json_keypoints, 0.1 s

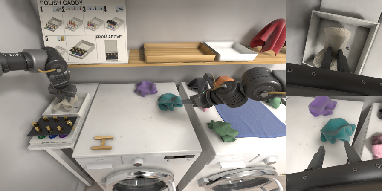R 567 -256 139, 63 35 -70, 48 -88 0, 51. L 654 404 93, 27 31 -91, 4 -95 -31, 15. Base. Head -3 41. Camera 134 -4 557, 75 -4 -66, -5 -100 0
{"right": {"points": [491.2, -298.0, 222.1, 549.8, -225.5, 138.7, 583.9, -287.5, 138.7]}, "left": {"points": [622.0, 366.6, 202.0, 654.9, 387.4, 87.1, 653.5, 420.5, 98.1]}, "base": [0.0, 0.0, 0.000], "head": [-0.052, 0.720]}

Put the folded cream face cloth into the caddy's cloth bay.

{"right": {"points": [491.4, -298.3, 221.8, 549.9, -225.8, 138.3, 584.0, -287.8, 138.4]}, "left": {"points": [623.5, 370.5, 186.0, 656.1, 391.4, 71.5, 655.0, 418.7, 79.7]}, "head": [-0.051, 0.719]}
